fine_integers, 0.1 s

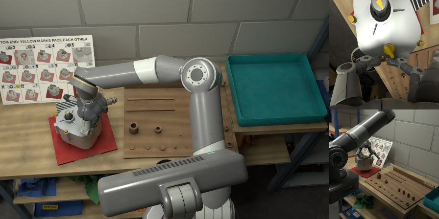R 553 293 165, 0 0 -100, 85 -53 0, 12, tips 0 -19 158, 30 124 157, 0 17 160, -30 124 157. Base. Camera -229 240 1441, 52 -15 -84, -21 -98 4
55325,29313,16503,-27421,-15265,-20,1223,0,-1896,15765,3034,12436,15717,0,1657,16012,-3034,12405,15728,0,0,0

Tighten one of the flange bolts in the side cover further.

55335,29310,16477,-27474,-15160,-16,1087,0,-1886,15770,3034,12385,15782,0,1557,16012,-3034,12352,15769,1,0,-1
